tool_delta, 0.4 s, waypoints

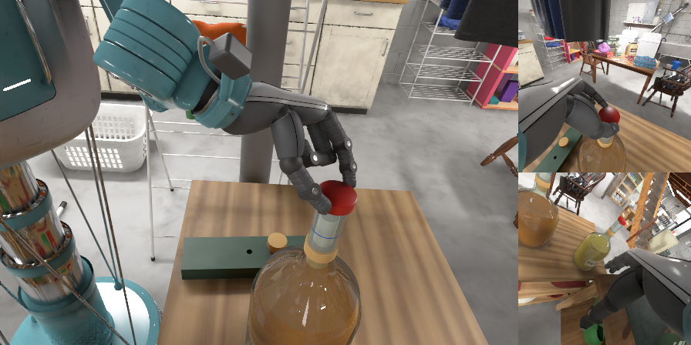R -258 287 155, 0 100 0, 76 0 -65, 96, tips 15 -12 123, 21 106 124, 4 106 125. L 97 242 271, 53 71 -47, -66 -1 -76, 22, tips 15 -22 124, 16 -73 125, 6 -45 63. Base. Camera 622, 5 64 77, 100 -7 0

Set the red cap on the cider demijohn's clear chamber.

R500500500 L493500508500500500485t501484497i501514497m500500500 B500500500
